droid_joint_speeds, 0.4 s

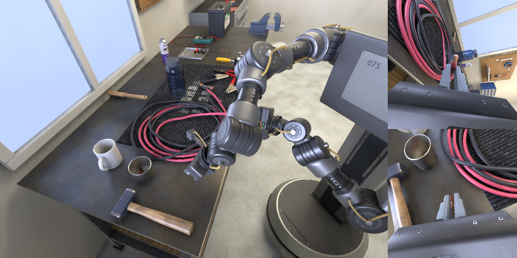R joints 100 -6 -122 53 -84 -5 26, 694 -167 61, 34 -48 -81, -83 -55 -3, 11. L joints 30 -9 -57 108 -13 -49 -91, 445 -255 117, 48 -86 -19, -35 -39 85, 10. Torso joints 721. Camera 802 238 646, -24 -68 -69, -91 41 -9

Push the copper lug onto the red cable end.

[0.28, 0.08, -0.22, 0.46, 0.01, 0.69, 0.80, 1.00, 0.00, 0.00, 0.00, 0.00, 0.00, 0.01, 0.00, 1.00, 0.003]
